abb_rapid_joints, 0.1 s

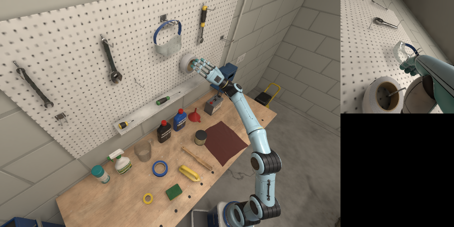R joints -13 1 29 54 116 59 -150, 923 365 553, 73 69 0, -48 51 71, 114, tips 18 -26 139, 25 138 140, 4 138 141, -15 139 136, -33 136 113. Camera 70 495 1140, 64 3 -77, 6 -100 1
MoveAbsJ [-13.4,1.2,28.9,54.2,116.2,58.6,-150.3], vmax, fine, tool0;
g_MoveTo 114.2;
Set_thumb [18.1,-26.0,139.1];
Set_index [25.4,137.8,139.6];
Set_middle [4.4,138.5,141.3];
Set_ring [-15.2,138.6,136.0];
Set_little [-33.1,135.5,112.9];

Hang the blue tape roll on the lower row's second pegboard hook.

MoveAbsJ [-11.8,-7.6,31.6,62.1,114.5,59.3,-148.9], vmax, fine, tool0;
Set_thumb [18.1,-21.0,142.1];
Set_index [25.4,133.8,142.6];
Set_middle [4.4,132.5,145.3];
Set_ring [-15.2,134.7,139.0];
Set_little [-33.1,132.5,115.9];
